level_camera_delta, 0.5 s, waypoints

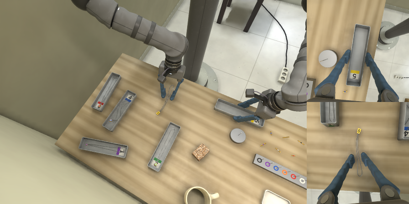R 15 755 384, -11 94 -32, -94 0 33, 23. L 313 748 289, -32 93 16, 45 0 89, 49. Camera 772, -6 90 42, 100 7 0

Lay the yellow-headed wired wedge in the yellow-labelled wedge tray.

R500503500500500500477 L500500500500500500491
